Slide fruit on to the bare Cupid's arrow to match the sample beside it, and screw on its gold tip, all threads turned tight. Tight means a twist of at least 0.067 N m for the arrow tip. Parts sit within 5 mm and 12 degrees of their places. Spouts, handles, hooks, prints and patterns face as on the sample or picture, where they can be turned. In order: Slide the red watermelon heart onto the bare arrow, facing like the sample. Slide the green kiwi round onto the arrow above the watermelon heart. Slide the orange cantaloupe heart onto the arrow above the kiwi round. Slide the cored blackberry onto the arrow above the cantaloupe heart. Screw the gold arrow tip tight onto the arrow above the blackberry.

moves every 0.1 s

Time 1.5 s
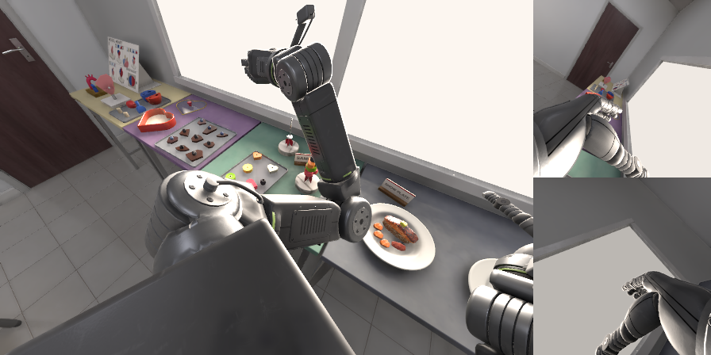C549 R601563290518496598593469482081t513490603i518589604m503590605r489590602l476588586e570621194 L500541378523521595597495477081t513510603i518411604m503410605r489410602l476412586e539594299 E559549

R499499499 L499499499
R499497499 L499497499
R499492499e500492500 L499492499e500493500
R499484499e500484500 L499484499e500485499
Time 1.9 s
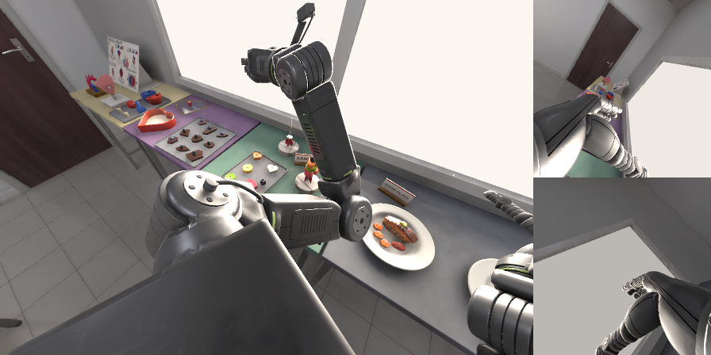C549 R601563290518496598593469482081t513490603i518589604m503590605r489590602l476588586e570622194 L500541378523521595597495477081t513510603i518411604m503410605r489410602l476412586e539595299 E559549

R499476499e500476500 L499476499e500477500
R499469499e502473502 L499469499e501471502
R499468499e502472503 L499468499e501470502
R499469499e502472502 L499469499e501471502
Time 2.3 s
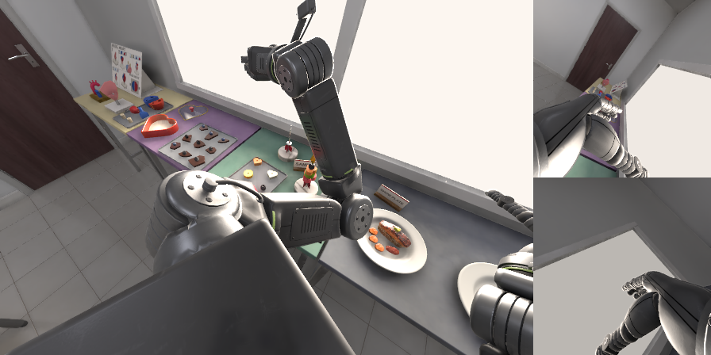C549 R601561290518496598593469482081t513490603i518589604m503590605r489590602l476588586e571622195 L500540378523521595597495478081t513510603i518411604m503410605r489410602l476412586e539594300 E559549

R499472499e501473501 L499472499e500474500
R499474499e500474500 L499474499e500475499
R499475499e500475500 L499475499e500476499
R499476499e500475500 L499476499e499477499
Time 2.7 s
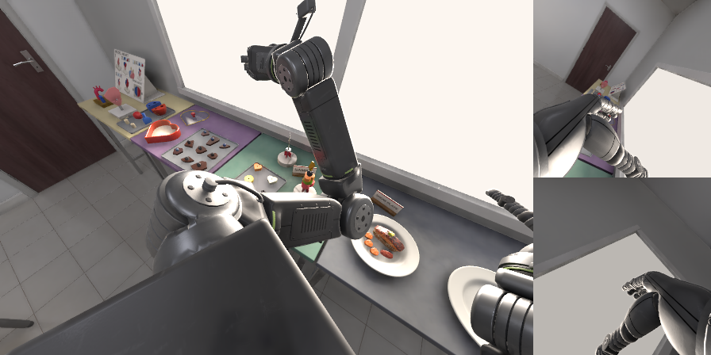C549 R601561290518496598593469482081t513490603i518589604m503590605r489590602l476588586e571622195 L500540378523521595597495477081t513510603i518411604m503410605r489410602l476412586e539594300 E559549

R500474500e500475500 L499475499e500476500
R500474500e500474500 L499475499e500476499
R499475499e499474499 L499475499e499476498
R499479499e497476496 L499479499e498479496
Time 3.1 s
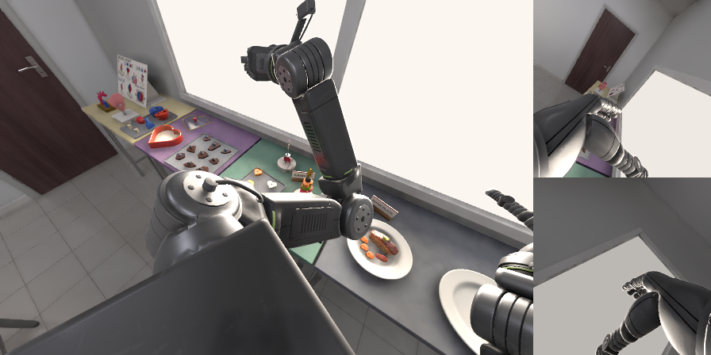C549 R601562290518496598593469482081t513490603i518589604m503590605r489590602l476588586e571622195 L500540378523521595597495477081t513510603i518411604m503410605r489410602l476412586e539594300 E559549

R499486499e497483497 L499486499e498486496
hold
hold
hold
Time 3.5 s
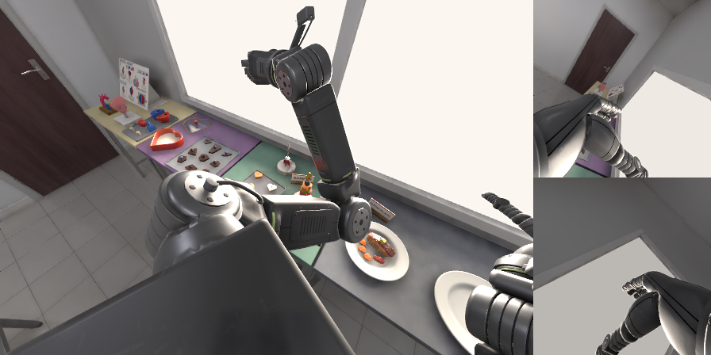C549 R601563290518496598593469482081t513490603i518589604m503590605r489590602l476588586e570621194 L500542378523521595597495477081t513510603i518411604m503410605r489410602l476412586e539595299 E559549

R499499499
L499498499
hold
B500501500
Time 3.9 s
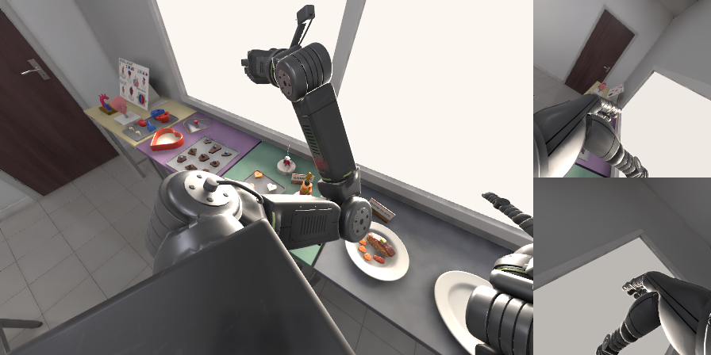C549 R601563290518496598593469482081t513490603i518589604m503590605r489590602l476588586e570621194 L500541378523521595597495477081t513510603i518411604m503410605r489410602l476412586e539594299 E559549

B499506501
B497512502
B495519502
B493525503
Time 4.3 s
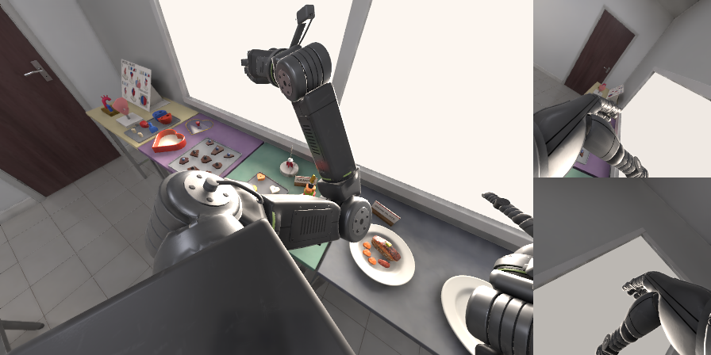C549 R601563290518496598594470482081t513490603i518589604m503590605r489590602l476588586e570621194 L500541378523521595597495477081t513510603i518411604m503410605r489410602l476412586e539594299 E559549

B492531504
B490537505
B489543506
B488548507
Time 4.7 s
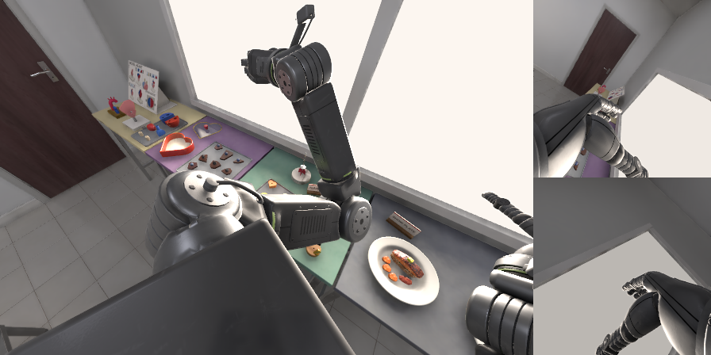C549 R601563290518496598593469482081t513490603i518589604m503590605r489590602l476588586e571621192 L500541378523521595597495477081t513510603i518411604m503410605r489410602l476412586e540594298 E559549

B487552507
B485556508
B484560508
B483564509
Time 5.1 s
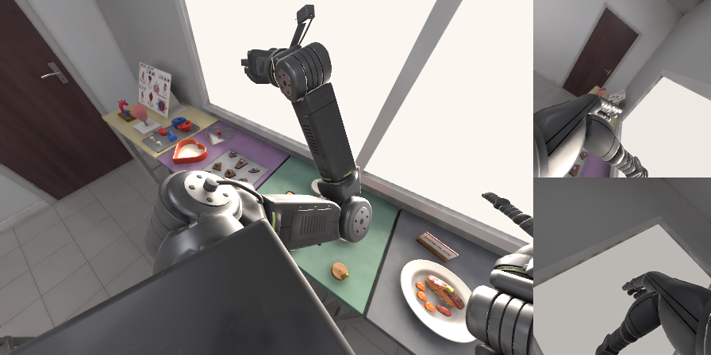C549 R601563290518496598593469482081t513490603i518589604m503590605r489590602l476588586e572621192 L500541378523521595597495477081t513510603i518411604m503410605r489410602l476412586e541594297 E559549

B483567509
B482569509
B482571509
B481572510
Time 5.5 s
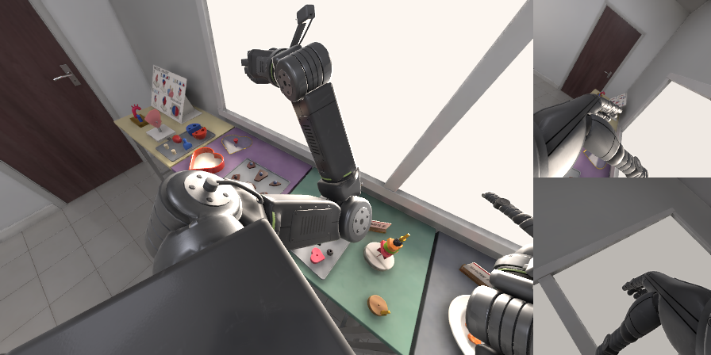C549 R601563290518496598593469482081t513490603i518589604m503590605r489590602l476588586e573621191 L500541378523521595597495477081t513510603i518411604m503410605r489410602l476412586e542594296 E559549

B481572510
B481571510
B482571510
B482570509
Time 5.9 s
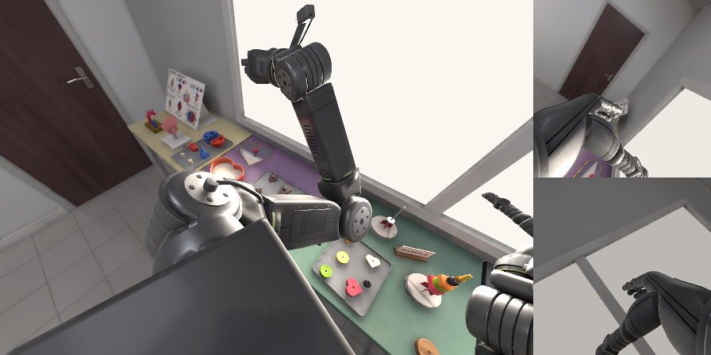C549 R601563290518496598593469482081t513490603i518589604m503590605r489590602l476588586e573621191 L500541378523521595597495477081t513510603i518411604m503410605r489410602l476412586e542594296 E559549

B482568509
B483565509
B484563509
B485559508
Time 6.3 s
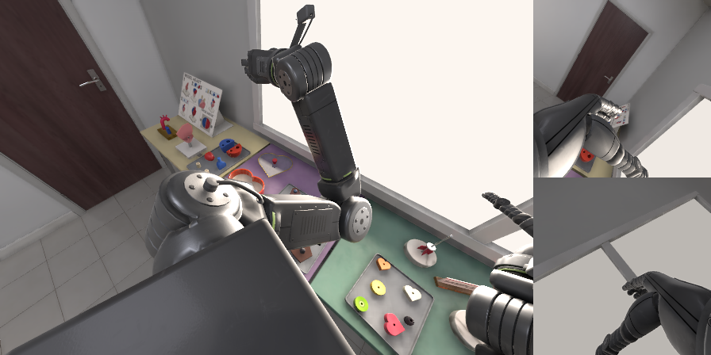C549 R601563290518496598593469482081t513490603i518589604m503590605r489590602l476588586e573621191 L500541378523521595597494477081t513510603i518411604m503410605r489410602l476412586e542594296 E559549

B485555507
B487550507
B488545506
B490540505
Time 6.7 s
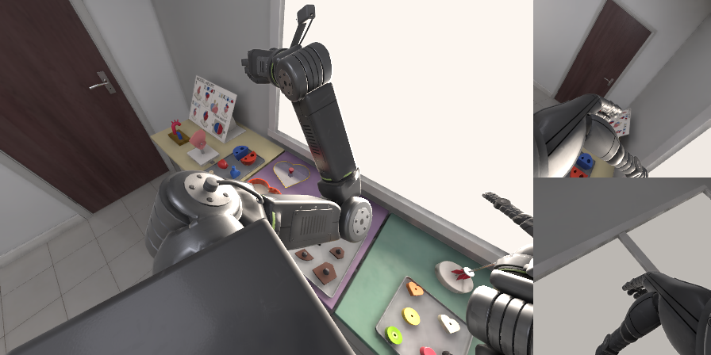C549 R602563290518496598593469482081t513490603i518589604m503590605r489590602l476588586e572621192 L500541378523521595597494477081t513510603i518411604m503410605r489410602l476412586e541594297 E559549

B491535504
B493529504
B494522503
B496516502
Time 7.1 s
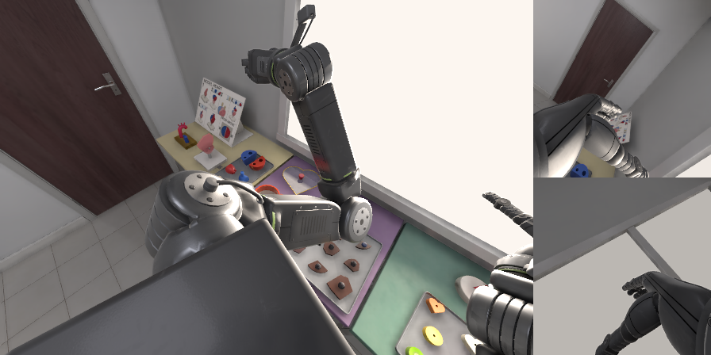C549 R602563290518496598593469482081t513490603i518589604m503590605r489590602l476588586e571621192 L500542378523522595597494477081t513510603i518411604m503410605r489410602l476412586e540594298 E559549

B498509501
hold
hold
hold
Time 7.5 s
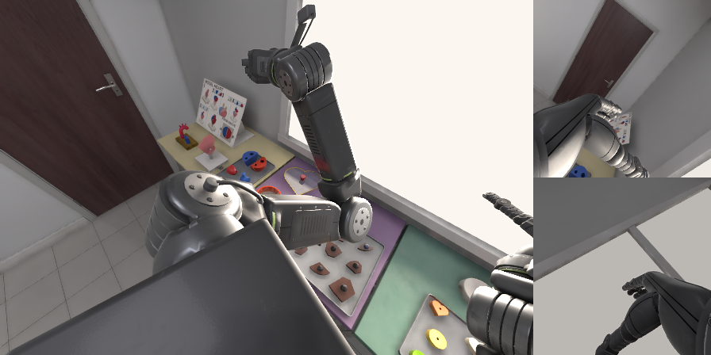C549 R601563290518496598593469482081t513490603i518589604m503590605r489590602l476588586e570621194 L500541378523521595597495477081t513510603i518411604m503410605r489410602l476412586e539594299 E559549

hold
hold
hold
hold
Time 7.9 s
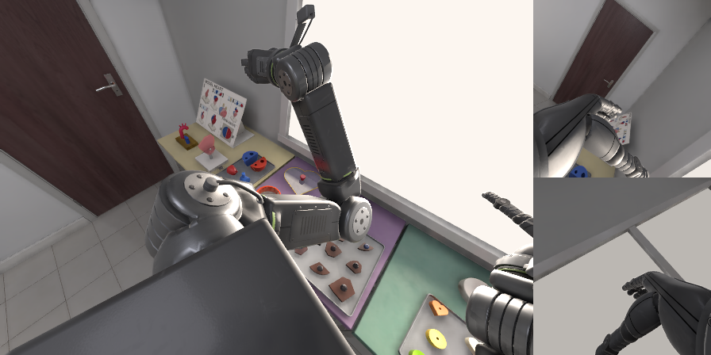C549 R601563290518496598593469482081t513490603i518589604m503590605r489590602l476588586e570621194 L500541378523521595597495477081t513510603i518411604m503410605r489410602l476412586e539594299 E559549

hold
E497500
E484499
E460498
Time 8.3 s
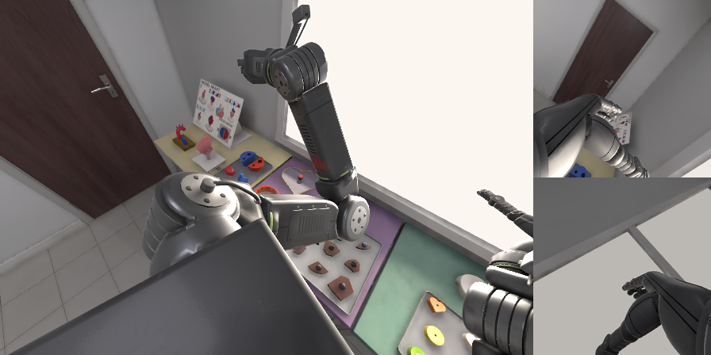C549 R599563293515496599594469485081t513490603i518589604m503590605r489590602l476588586e571621196 L495541378520521596598495481081t513510603i518411604m503410605r489410602l476412586e537594300 E558549

E431496
E401494
E375492
E353491
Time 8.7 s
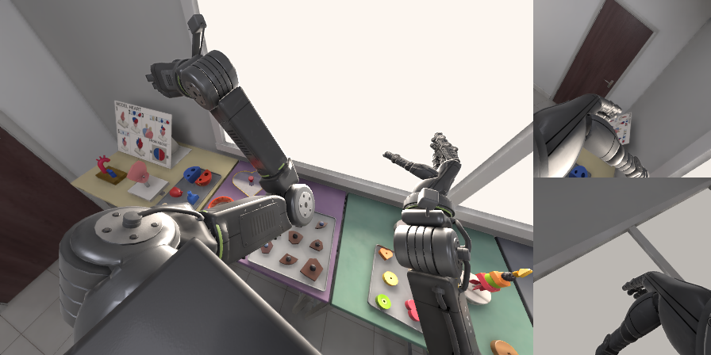C548 R565564329473496596592469524081t513490603i518589604m503590605r489590602l476588586e579622229 L435542364480521596597495522081t513510603i518411604m503410605r489410602l476412586e505595310 E534548

E338490
E331490
E331490
E338490
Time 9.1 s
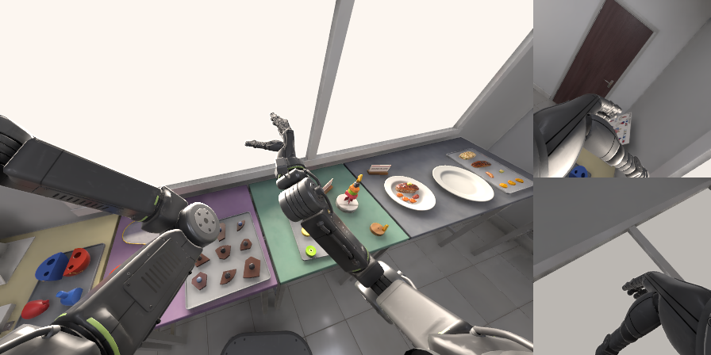C545 R485564349417496556554469578081t513490603i518589604m503590605r489590602l476588586e560623281 L363543291422521559560495580081t513510603i518411604m503410605r489410602l476412586e451596295 E493545

E352491
E373492
E400494
E432496
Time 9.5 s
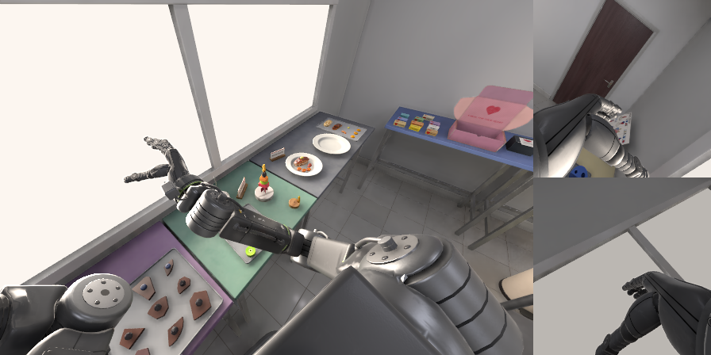C543 R427565325400496506507469595081t513490603i518589604m503590605r489590602l476588586e526623306 L351543214403521512511495599081t513510603i518411604m503410605r489410602l476412586e425596262 E463543

hold
hold
hold
hold
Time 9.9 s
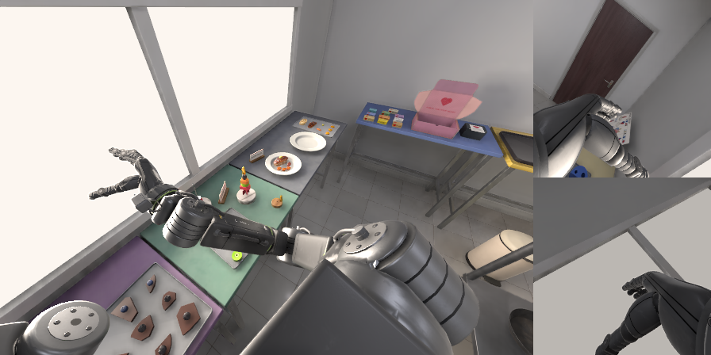C543 R419565319400496497499469595081t513490603i518589604m503590605r489590602l476588586e519623308 L353543201402521503502495600081t513510603i518411604m503410605r489410602l476412586e422596256 E458543

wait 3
R501500499
R498503498501499497500
R493511496503497492500
R486522493505495486500e500494509
R480535490508492478500e500492511
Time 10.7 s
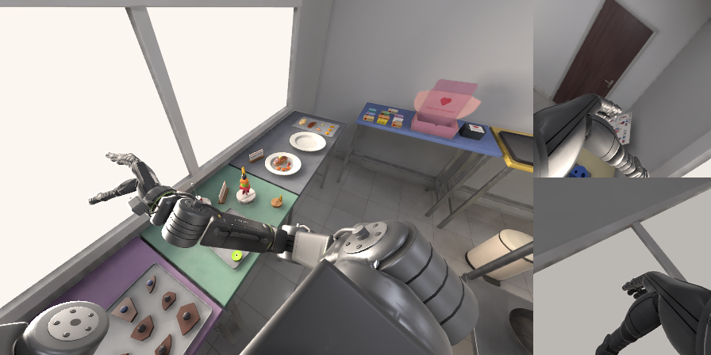C543 R416569318400504494493467594081t513490603i518589604m503590605r489590602l476588586e519622310 L353543201402521503502495600081t513510603i518411604m503410605r489410602l476412586e422596256 E458543

R476549488512489471500e500490515
R477562486515485465500e502485521
R481574487518481459500e503481525
R490584489520477455500e504477528
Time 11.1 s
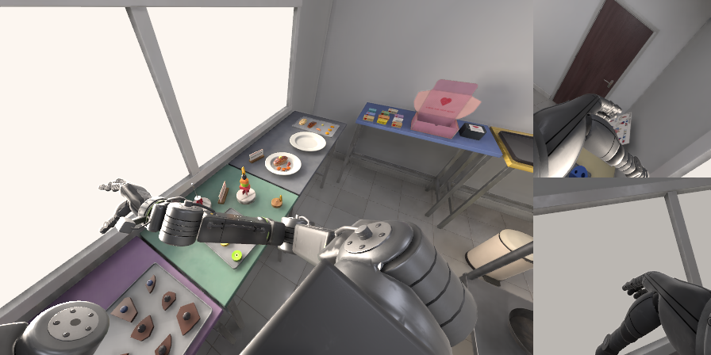C543 R408590313411543483465461585081t513490603i518589604m503590605r489590602l476588586e519618315 L353543201402521503502495600081t513510603i518411604m503410605r489410602l476412586e422596256 E458543

R502591493521473452500e505474530
R517594499521469451500e506471531
R532591506518465451500e507468531
R545583514514462453500e509466531
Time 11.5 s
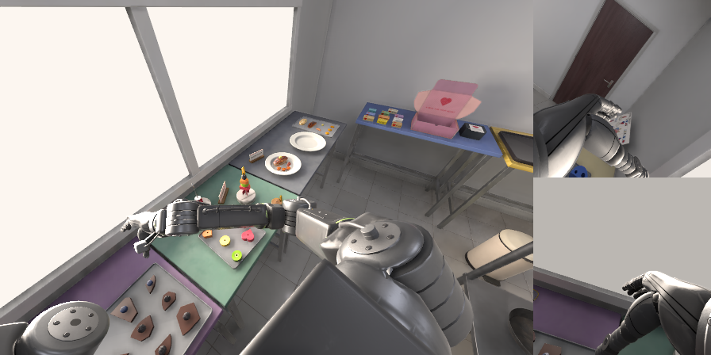C543 R413624311458587476421476556081t513490603i518589604m503590605r489590602l476588586e522610325 L353543201402521503502495600081t513510603i518411604m503410605r489410602l476412586e422596256 E458543

R556571521509460457500e510464529
R563556527503460463500e512463527
R566540530497462470500e513463524
R565525533492465478500e515464522
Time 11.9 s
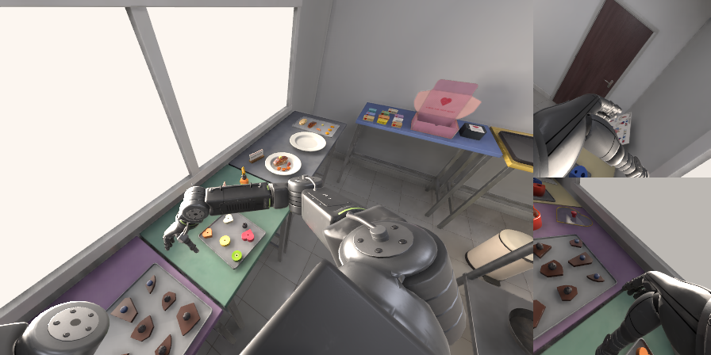C543 R434647319513596476402516512081t513490603i518589604m503590605r489590602l476588586e526598334 L353543201402521503502495600081t513510603i518411604m503410605r489410602l476412586e422597255 E458543

R560511534488469486500e515466519
R553499534485473494500e515467516
R544490534484479501500e515471512
R536484533485484506500e515474509
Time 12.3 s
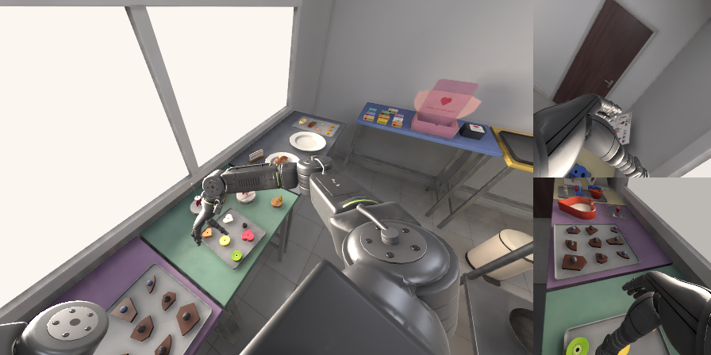C543 R454648331532590470406526476081t513490603i518589604m503590605r489590602l476588586e532586340 L353543201402521503502495600081t513510603i518411604m503410605r489410602l476412586e422596255 E458543

R529481531487488510500e513478507
R523480528490492512500e512481506
R517482524492495513500e511484504
R512485519494497511500e507488503
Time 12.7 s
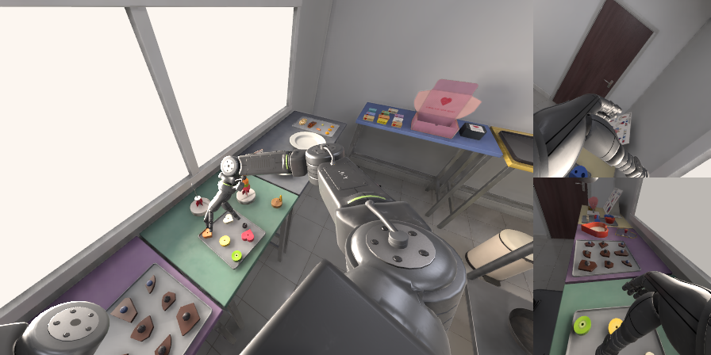C543 R462642341524589461408509462081t513490603i518589604m503590605r489590602l476588586e538579342 L353543201402521503502495600081t513510603i518411604m503410605r489410602l476412586e422596255 E458543

R508488513496498508500e503492502
R504493507498499505500
R502496502
hold
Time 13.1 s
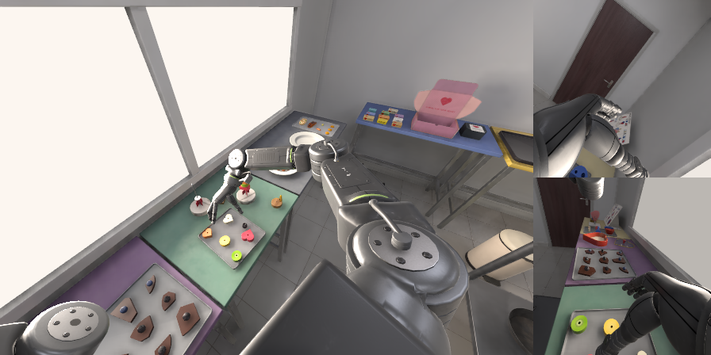C543 R464639344518589458408500461081t513490603i518589604m503590605r489590602l476588586e539577343 L353543201402521503502495600081t513510603i518411604m503410605r489410602l476412586e422596255 E458543

R500499499
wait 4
R501499498
hold
hold
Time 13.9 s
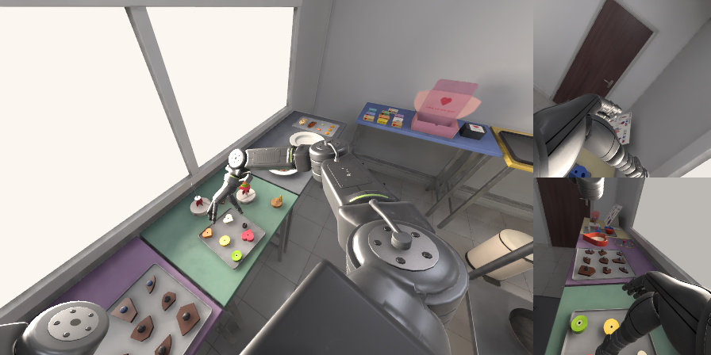C543 R464639344518589458408500461081t513490603i518589604m503590605r489590602l476588586e539577343 L353543201402521503502495600081t513510603i518411604m503410605r489410602l476412586e422596255 E458543

R500499498
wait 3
Rm500497500
Ri498500500m500480498r500487501l500496502
Ri496500500m501457484r500463494l502476506
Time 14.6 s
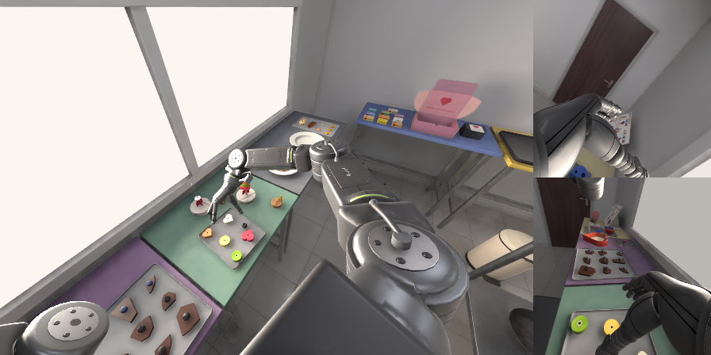C543 R464639344518589458408500461080t513490603i517589604m503575604r489581603l477584588e539577343 L353543201402521503502495600081t513510603i518411604m503410605r489410602l476412586e422596255 E458543

Ri496500500m502454463r502448471l505451493
Ri497500500m501472463r502461455l506451469
Rm501490478r502483463l504474462
Rl501494473
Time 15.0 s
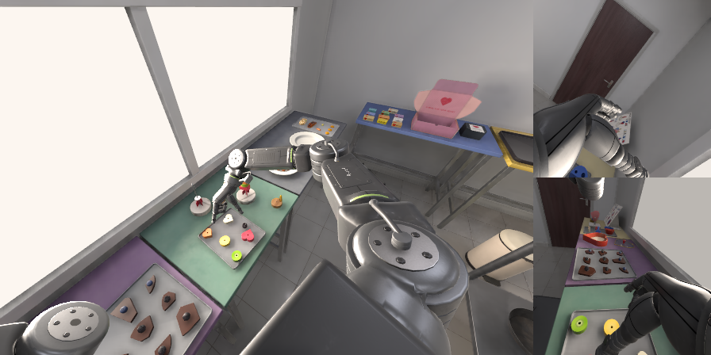C543 R464639344518589458408500461061t513489603i513589604m505537566r491534559l482532557e539577343 L353543201402521503502495600081t513510603i518411604m503410605r489410602l476412586e422596255 E458543

Rm500499496l500500491
Rt500501500i500499500r500500498l500500496
R505505501502500500500t500507501i500494501
R511514503503500501500t500512501i500491501
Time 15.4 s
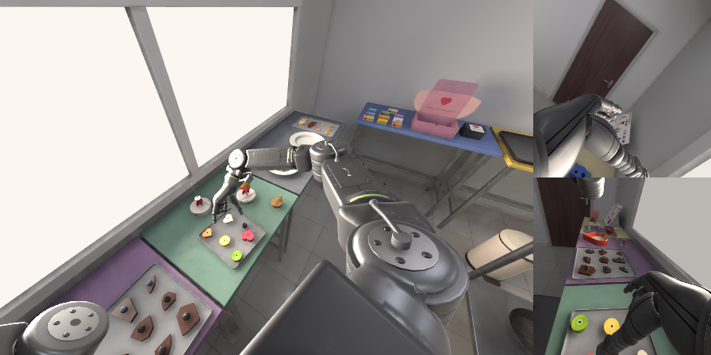C543 R465640344518589459408500461054t513494604i513584605m505537563r492533556l482532551e540577343 L353543201402521503502495600081t513510603i518411604m503410605r489410602l476412586e422596255 E458543

R520527506504500502500t500508501i500492501
R527538509505500502500t500506500i500493500
R531543511507500503500t500503500i500496500
R530543510507500503500t500518500i500483500m500500498r500501498l501501498
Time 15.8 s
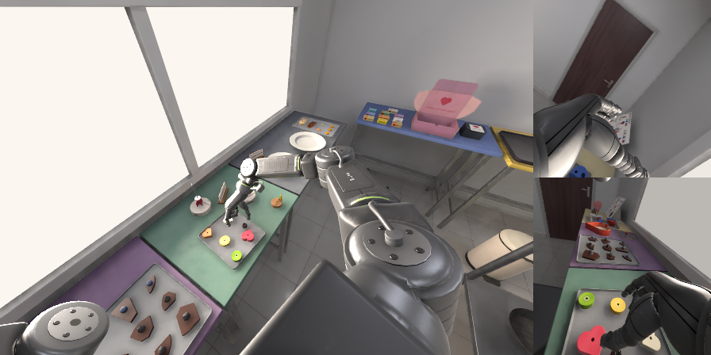C543 R474653348515592464408500461041t513503605i513575605m505536563r492533556l482533550e544581341 L353543201402521503502495600081t513510603i518411604m503410605r489410602l476412586e422596255 E458543

R525535508506500502500t500502500i500497500m500500499r500501500l501500500e508510496
R519526506504500501500i500502500
R511514503m500500501r500500501
hold
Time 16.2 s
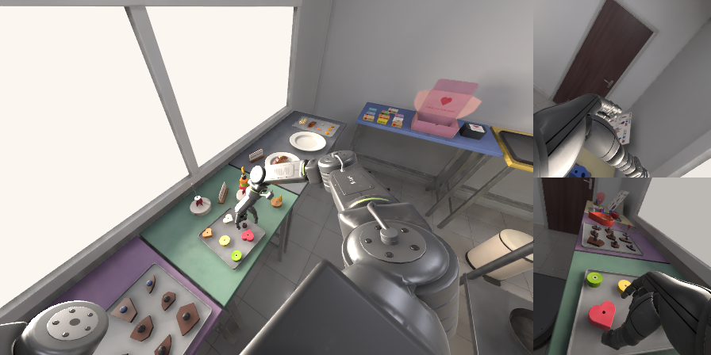C543 R480662350514594468408500461038t513504605i513574605m505536562r492534556l483533550e547584340 L353543201402521503502495600081t513510603i518411604m503410605r489410602l476412586e422596255 E458543

R501501499
R500499499501500500500
hold
hold
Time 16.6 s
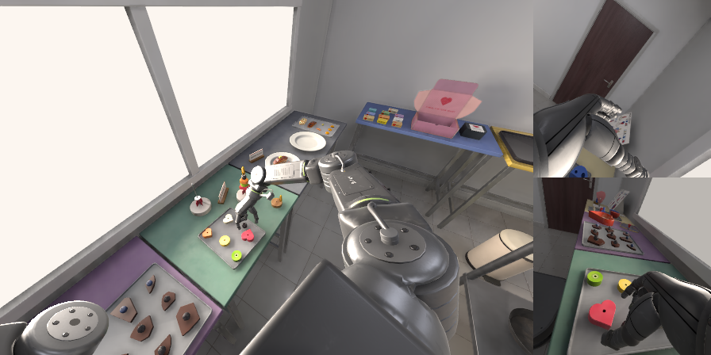C543 R480662351514594469408500461039t513504604i513574605m505537562r492534556l483532551e547584340 L353543201402521503502495600081t513510603i518411604m503410605r489410602l476412586e422596255 E458543

R498507491
R497514484
R496519482
R497520486
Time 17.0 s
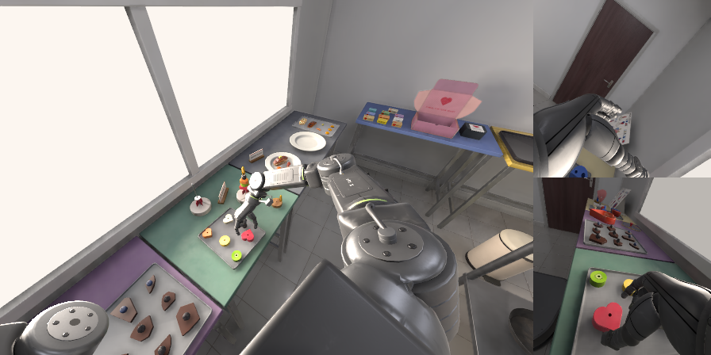C543 R479667346514594469408500460039t513504604i513574605m505537562r492534556l483532551e547586339 L353543201402521503502495600081t513510603i518411604m503410605r489410602l476412586e422596255 E458543

R498519491
R499517495
R500511497
hold
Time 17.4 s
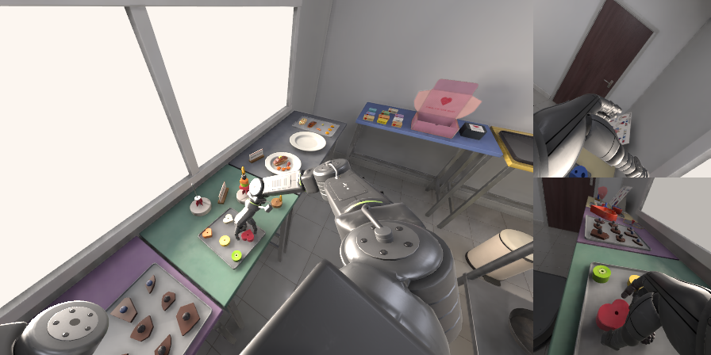C543 R478672345514594469408500461039t513504604i513574605m505537562r492534556l483532551e545590338 L353543201402521503502495600081t513510603i518411604m503410605r489410602l476412586e422596255 E458543

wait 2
Rt500503500i500497500
Rt500505500i500495500
Rt500505500
Rt500504500i500495500
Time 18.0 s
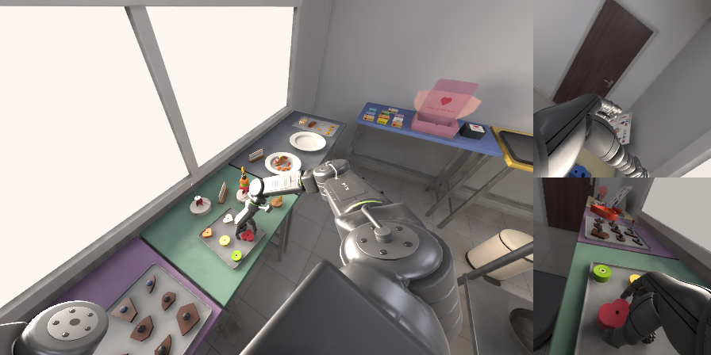C543 R478672345514594469408500461033t513508604i513570605m505537562r492534556l483532551e544590338 L353543201402521503502495600081t513510603i518411604m503410605r489410602l476412586e422596255 E458543

Rt500504500i500495500
Rt500504500i500495500
Rt500499500i500499500
Rt501512499i501488498m500500499r500500499l500500499
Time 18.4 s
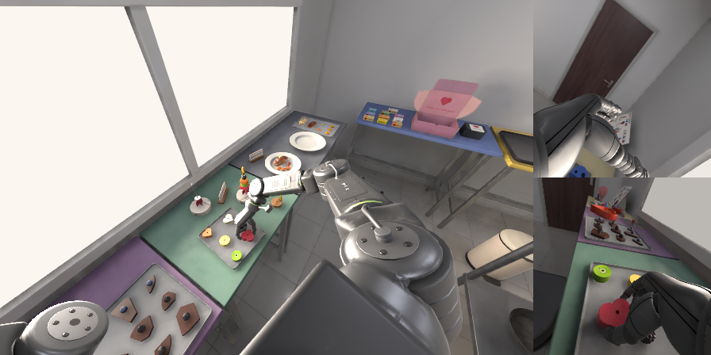C543 R478672345514594469408500461029t513510605i513567605m505537562r492534556l483532551e544590338 L353543201402521503502495600081t513510603i518411604m503410605r489410602l476412586e422596255 E458543

Rt502526495i503475494m500500497r500500497l500500498
R500499499t503535490i504468489
R500497499m500500497r500500498l501500498
R499488500t503535489i503466488m500500497r500500498l501500498
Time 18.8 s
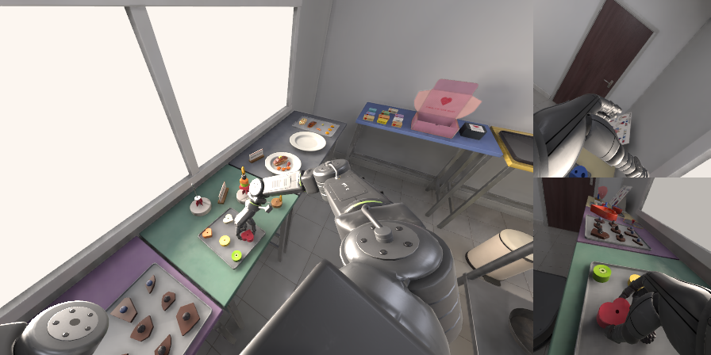C543 R478672345514594469408500461025t513513604i516564605m505537559r492534553l482533548e545590338 L353543201402521503502495600081t513510603i518411604m503410605r489410602l476412586e422596255 E458543

R498478501r500500498
R495475504500505500500m500500497r500500498l500500498
R491477507500510500500e505487504
R487480511500516500500m500500498r500500498l500500498e504489503
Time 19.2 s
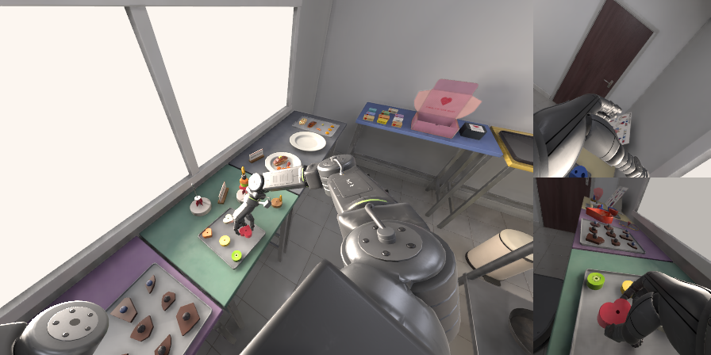C543 R477665346512594468406501465025t513513605i512564605m505537556r492534551l483533546e547586339 L353543201402521503502495600081t513510603i518411604m503410605r489410602l476412586e422596255 E458543

R483481515500520501500m500500498r500500498e502490503
R481482517500523501500e501491503
R479483519500524500500m500501498r500501498l500501499
R479483519500524500500
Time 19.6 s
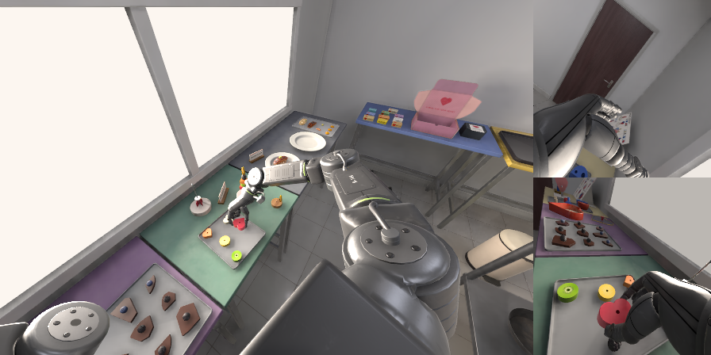C543 R470660352504594466401500490025t513513605i512564605m505537554r492534549l482533544e548583340 L353543201402521503502495600081t513510603i518411604m503410605r489410602l476412586e422597255 E458543

R478482519500524500500
R479482518500524501500
R479482517500524501500r499501499l500501499
R480483517501523501500
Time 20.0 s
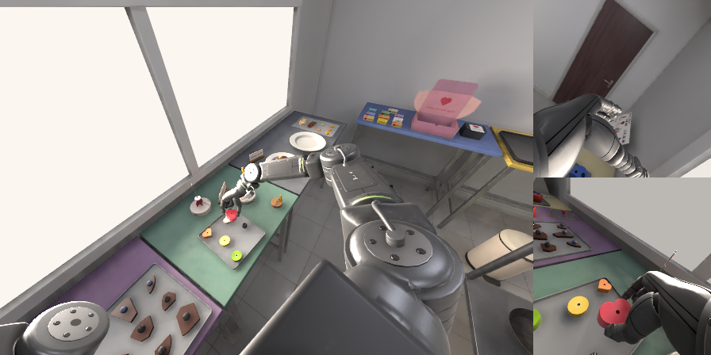C543 R462654359494594466402500519026t513513605i512564605m505538553r492535548l482534544e547579341 L353543201402521503502495600081t513510603i518411604m503410605r489410602l476412586e422597255 E458543

R480483517501523500500
R480483517501524500500e486479507
R479483517500524500500e483475507
R480483516500524500500
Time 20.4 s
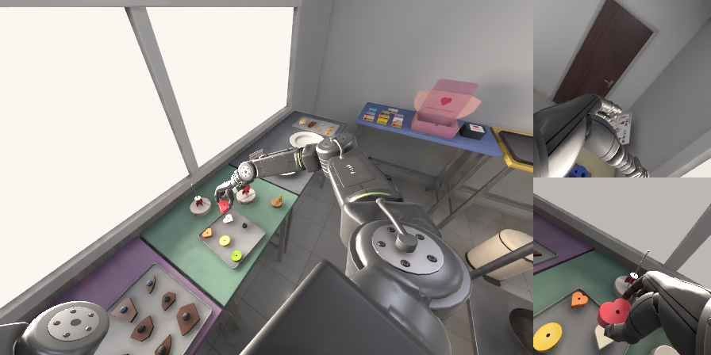C543 R455648366485594470411500546026t513513605i512564605m505538553r491535547l482535543e543572343 L353543201402521503502495600081t513510603i518411604m503410605r489410602l476412586e422596255 E458543

R480483516500524500500
R481483516500524500500e476475504
R481483516500524500500e479484502
R479483516500524500500
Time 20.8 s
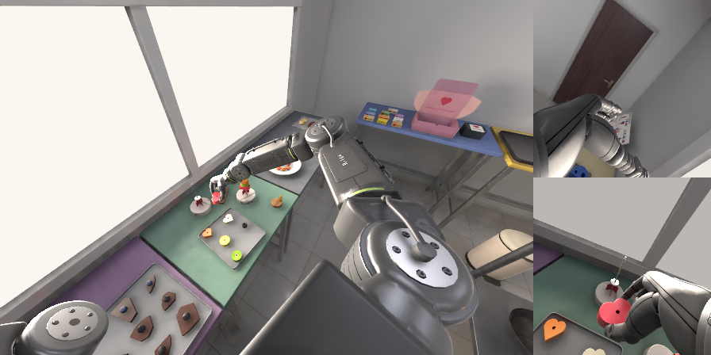C543 R448643372477594475427501569026t513513605i512564605m505538553r491535547l482535543e536564345 L353543201402521503502495600081t513510603i518411604m503410605r489410602l476412586e422596255 E458543

R478482517501524501500t501534489r500501500
R477481519501525501500
R478481519501525501500
R478481518500524500500
